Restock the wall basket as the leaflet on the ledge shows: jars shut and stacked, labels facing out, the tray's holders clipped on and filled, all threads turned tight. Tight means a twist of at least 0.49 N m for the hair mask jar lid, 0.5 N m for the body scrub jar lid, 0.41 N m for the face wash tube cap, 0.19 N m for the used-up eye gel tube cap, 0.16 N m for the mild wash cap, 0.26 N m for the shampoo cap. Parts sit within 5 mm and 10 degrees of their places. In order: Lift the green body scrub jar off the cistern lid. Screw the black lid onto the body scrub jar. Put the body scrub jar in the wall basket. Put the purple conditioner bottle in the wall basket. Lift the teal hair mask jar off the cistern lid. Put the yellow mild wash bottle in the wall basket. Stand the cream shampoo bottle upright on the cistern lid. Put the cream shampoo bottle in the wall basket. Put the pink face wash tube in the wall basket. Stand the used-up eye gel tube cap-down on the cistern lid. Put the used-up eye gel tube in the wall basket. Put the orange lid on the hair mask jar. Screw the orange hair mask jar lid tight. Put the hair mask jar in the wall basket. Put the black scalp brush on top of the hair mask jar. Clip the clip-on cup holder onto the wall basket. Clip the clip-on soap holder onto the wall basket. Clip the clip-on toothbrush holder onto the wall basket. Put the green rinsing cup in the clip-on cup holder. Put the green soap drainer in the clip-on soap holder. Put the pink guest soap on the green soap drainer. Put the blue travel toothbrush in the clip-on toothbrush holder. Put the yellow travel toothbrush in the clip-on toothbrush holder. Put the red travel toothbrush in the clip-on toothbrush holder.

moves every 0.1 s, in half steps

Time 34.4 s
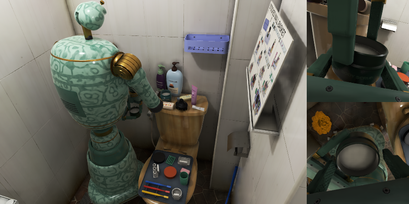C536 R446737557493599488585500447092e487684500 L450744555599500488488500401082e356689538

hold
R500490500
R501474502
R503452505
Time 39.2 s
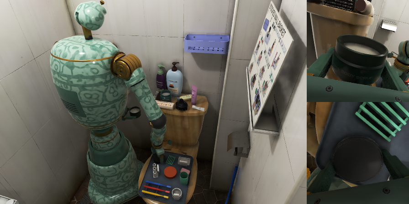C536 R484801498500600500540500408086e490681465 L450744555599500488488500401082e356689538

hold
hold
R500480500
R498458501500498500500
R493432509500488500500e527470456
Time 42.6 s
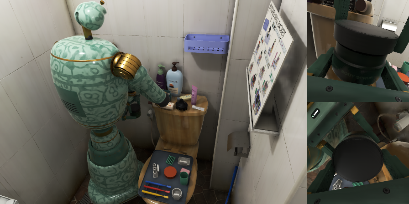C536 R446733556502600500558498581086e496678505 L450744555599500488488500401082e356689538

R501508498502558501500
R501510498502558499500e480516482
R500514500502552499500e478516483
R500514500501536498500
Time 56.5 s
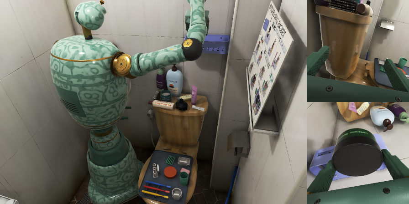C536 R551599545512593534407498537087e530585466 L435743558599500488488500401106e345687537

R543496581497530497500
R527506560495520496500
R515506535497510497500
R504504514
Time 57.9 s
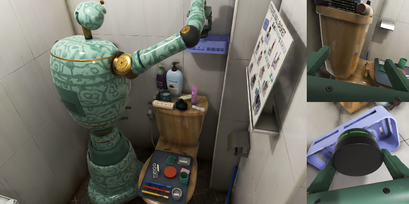C536 R558599559519594529414501552087e530579480 L435743558599500488488500401106e345687537

R514506531498498501500
R519518541
R517530540498498499500
R512544524
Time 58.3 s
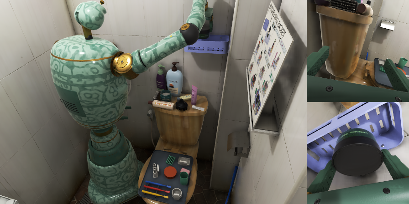C536 R562605568517595527414501550087e530579488 L435743558599500488488500401106e345687537

R504552507
R501556498
R499556498
R498546499
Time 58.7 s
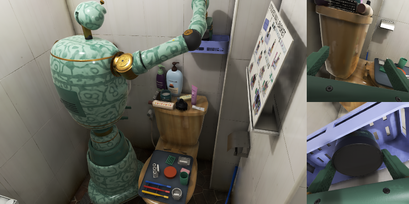C536 R563617568518595527414502550087e533585486 L435743558599500488488500401106e345687537

R498532499
R499524498
R499518498
hold
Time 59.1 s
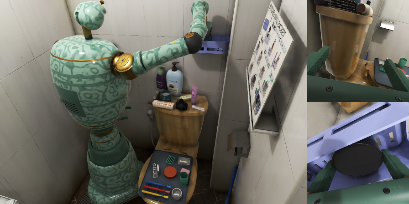C536 R562622568518594528414502550087e534588484 L435743558599500488488500401106e345687537

R498504499
hold
R500502500
hold
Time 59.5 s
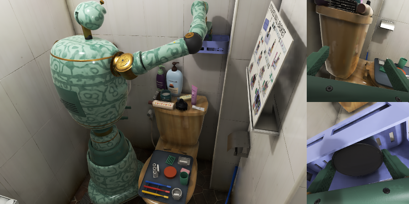C536 R562622568518594528414502550087e534588484 L435743558599500488488500401106e345687537

R500498500500500500500
hold
hold
hold
R498500499500500500510
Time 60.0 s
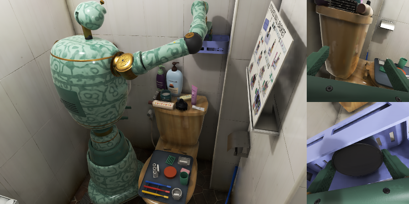C536 R562622568518594528413502550087e534588484 L435743558599500488488500401106e345687537

R498500499500500500509
hold
R497486495499500502500
R493468490
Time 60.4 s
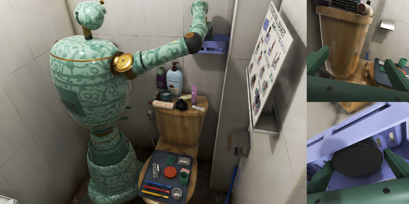C536 R562621567518594528414502550096e534588484 L435743558599500488488500401106e345687537

R488446484498498499500
R481432480497494497500
R466430482487476488500
R448436485478456477462
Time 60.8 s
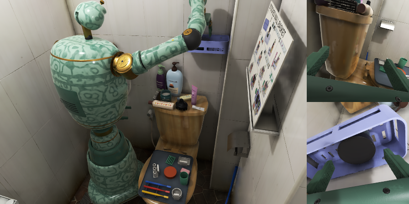C536 R558608564519595525410507543096e532582484 L435743558599500488488500401106e345687537

R434458491471446471500
R424484497467442470500
R422510503465442471500
R421526506464442473500
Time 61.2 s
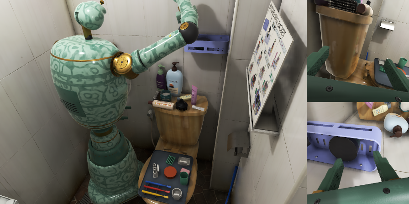C536 R545603563530594516405530506058e529577486 L435743558599500488488500401106e345687537

R422540511464442475500
R421548513463442477500
R425554516462440481500
R428560519463440483500
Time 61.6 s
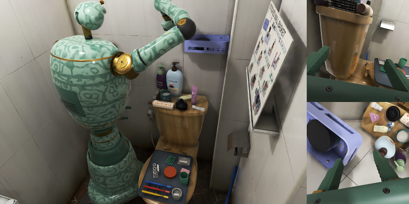C536 R527613565544590506423541451058e528575495 L435743558599500488488500401106e345687537

R431564522465440486500
R433566524464440488500
R436568527466438488500
R441570531470436489500
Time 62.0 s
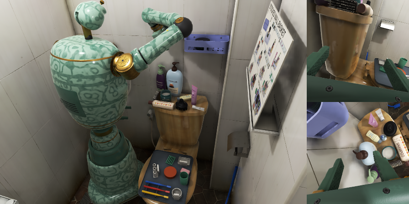C536 R512627571551586504459529414058e526578509 L435743558599500488488500401106e345687537

R446574534474436488500
R448578535479434488500
R452582536483432487500
R457584535488432484500e507600540
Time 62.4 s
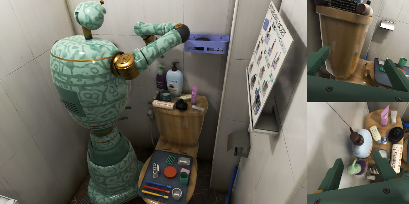C536 R501644578554582515507513401058e525591521 L435743558599500488488500401106e345687537

R461586533493432479500
R467586528500432477500
R470582518503438474500
R475576507508444471500
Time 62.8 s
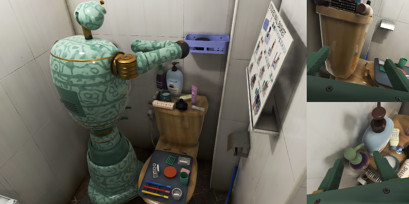C536 R493662584554574540555505417058e526615525 L435743558599500488488500401106e345687537

R481558501509456476500
R488536497507472481500
R494518498503486488500
hold
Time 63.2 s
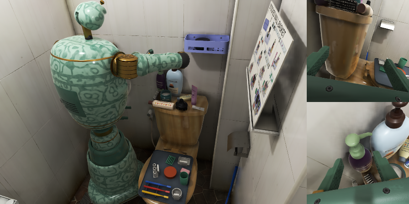C536 R490671584552564556573499432058e526627522 L435743558599500488488500401106e345687537

hold
R501498498
hold
R505508506
R513518514502498501500
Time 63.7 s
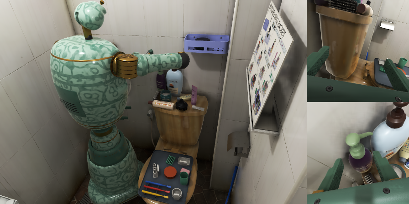C536 R490672585552564556573499432058e526627522 L435743558599500488488500401106e345687537

R519526520
R521528523501498502500
R521528523
R519524522
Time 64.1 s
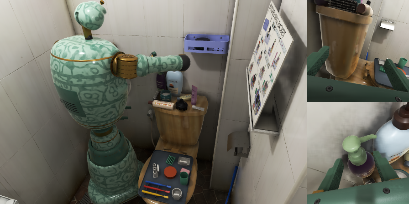C536 R494677589551564557574501433058e527629520 L435743558599500488488500401106e345687537

R516520517
R513516514
R508508509
hold
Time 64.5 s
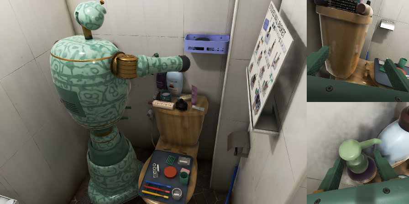C536 R497682593551564557574501433058e527630520 L435743558599500488488500401106e345687537

hold
R498498499500500500460
R500500500500500500460
R500500500500500500460
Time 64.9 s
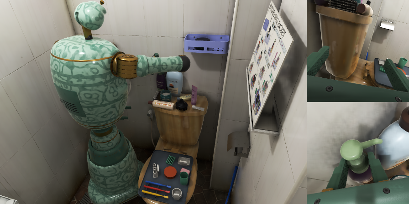C536 R497682593551565557574501433038e527630520 L435743558599500488488500401106e345687537

R501500498500500500490
R501500498500500500490
R500500500500500500490
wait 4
R499480498
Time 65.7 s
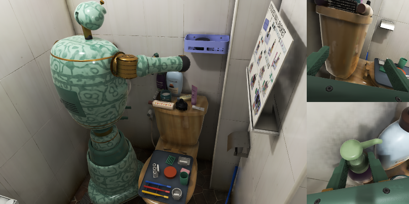C536 R497681593551565557574501433038e527630520 L435743558599500488488500401106e345687537

R499458498500498500500
R492424500500496500500
R482398497498492501500
R479382494497488503500
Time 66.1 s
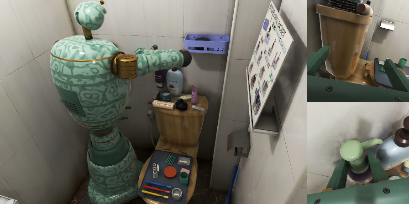C536 R495665592548567557577500436038e529623520 L435743558599500488488500401106e345687537

R484378491497486503500
R490378491497486503500
R496376491497486503500
R503374488499484504500
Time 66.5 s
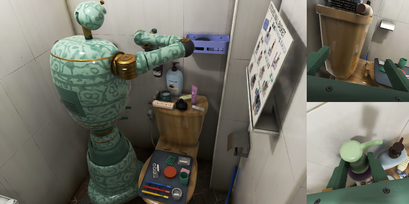C536 R494640590539570559583500445038e531606516 L435743558599500488488500401106e345687537

R512376487499484504500
R523378486499484504500
R529380486499486504500
R537382486499486504500
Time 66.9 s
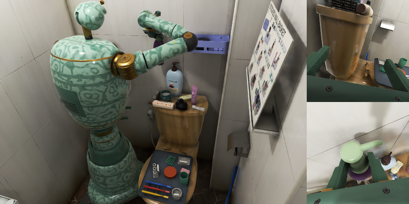C536 R499615587530573561589501454038e533595506 L435743558599500488488500401106e345687537

R544384486501486504500
R552388486501488504500
R557394483501492502500
R563396483503494503500
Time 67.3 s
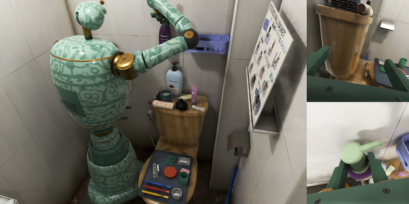C536 R509595584523575562592503461038e533589498 L435743558599500488488500401106e345687537

R566398481503496503500
R571404477506498502500
R574410474
R581418465506504502500
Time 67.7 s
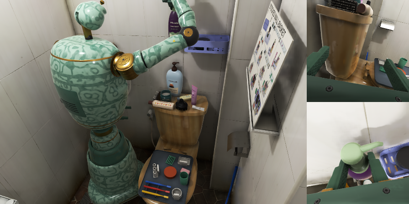C536 R526572579520574564593506463038e532584495 L435743558599500488488500401106e345687537

R586426456508508500500
R591442445509510498500
R594460433509512496500
R594478427509512496500
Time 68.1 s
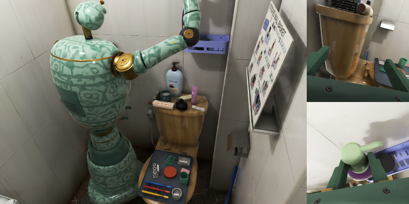C536 R546562566526570567590507457038e531582489 L435743558599500488488500401106e345687537

R595494423508512494500
R596506428506508493500
R597512432504504493500
R593514444502502492500
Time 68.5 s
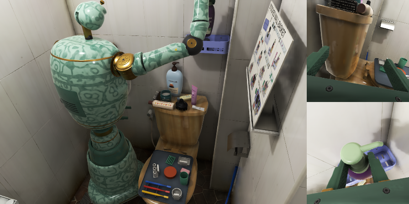C536 R565563553532566568588505454038e534588480 L435743558599500488488500401106e345687537

R585510458502500492500
R563504477502498494500
R538500490499498496500
R515498498
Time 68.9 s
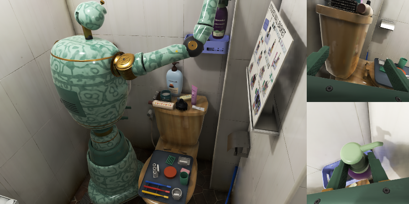C536 R580565547534565568589501455038e534590480 L435743558599500488488500401106e345687537

R502496501
hold
R498496499
R497496503
R501496517500502500500
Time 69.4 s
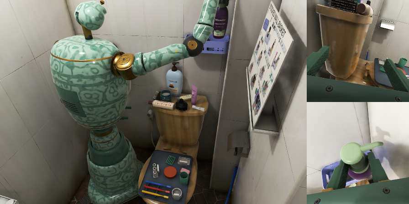C536 R580565547534565568589501454038e534590481 L435743558599500488488500401106e345687537

R506498537498502501500
R512500560496502501500
R514502575493502502500
R512510572493504502500
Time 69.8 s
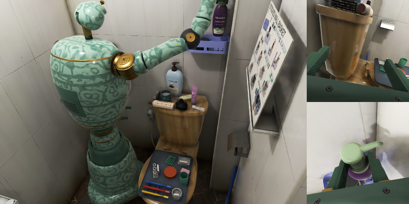C536 R583566561533568565588501453038e533586492 L435743558599500488488500401106e345687537

R511522557496504501500
R506540531e509520507
R502552509e517536476
R501556498
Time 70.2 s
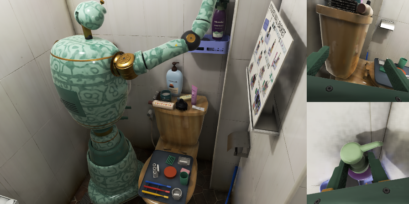C536 R584575567535569563588500452038e534589494 L435743558599500488488500401106e345687537

R499556498
R498546499
R499536498
R499524498
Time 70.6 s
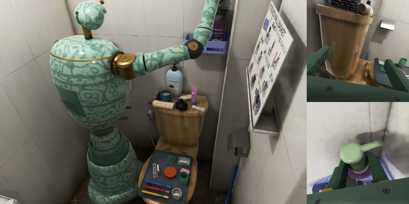C536 R584584567534569563588501452038e536597489 L435743558599500488488500401106e345687537

R499518498
R496508499
hold
hold
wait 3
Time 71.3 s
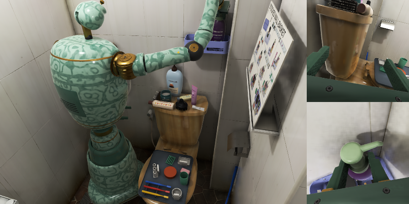C536 R584587567534569563588501452038e536599487 L435743558599500488488500401106e345687537

R501496498
hold
R499494498500500500500
hold
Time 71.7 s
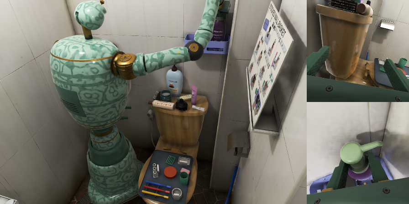C536 R585587567534570563588501452038e536598488 L435743558599500488488500401106e345687537

R498496499
R498498499
R498500499
R498500499
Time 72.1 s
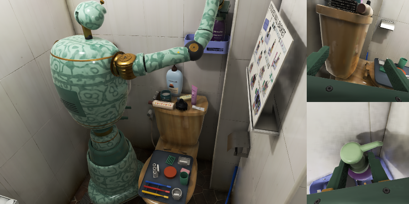C536 R584587567534570563588501452038e536598488 L435743558599500488488500401106e345687537

R498500499
R498502499
R498498499
hold
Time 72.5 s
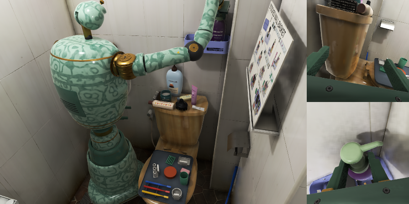C536 R584587567534569563588500452038e536599487 L435743558599500488488500401106e345687537

R500498500
hold
hold
hold
R498500499500500500510
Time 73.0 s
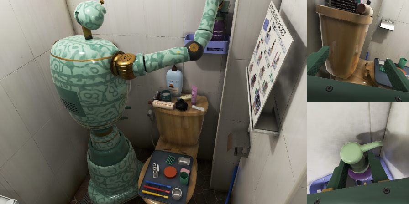C536 R584587567534570563588500452039e536599488 L435743558599500488488500401106e345687537

R498500499500500500509
R499498498
R495486490
R489470480
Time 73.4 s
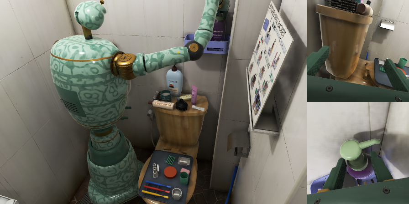C536 R584586565534570563588500452047e536598487 L435743558599500488488500401106e345687537

R480454467499502502500
R472448454499502504500
R453484445498506508500
R437536438497512512540
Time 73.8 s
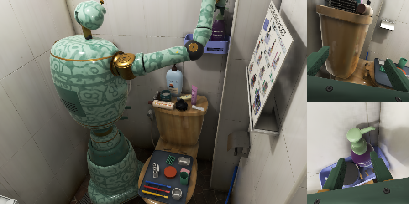C536 R576580555534571561586503449049e536595482 L435743558599500488488500401106e345687537

R427576442496516515540
R425590451493518517530
R425598464490518520500
R425602472488520521500
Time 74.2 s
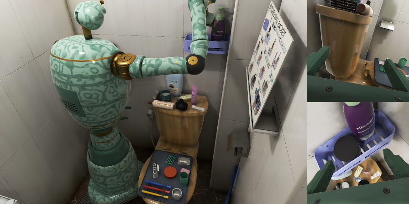C536 R560599546534578553577510437094e534603464 L435743558599500488488500401106e345687537

R425606478485522523500
R425606487485522525500
R424608495485522525500
R427608502485522525500
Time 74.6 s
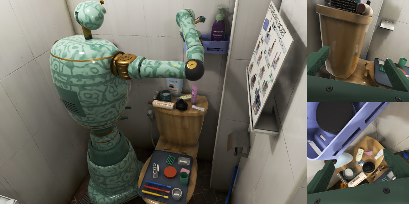C536 R545621543529587540563514424094e532607457 L435743558599500488488500401106e345687537

R426608510485520523500
R429606515486520521500
R432604520486518519500e512510537
R435604525489518518500
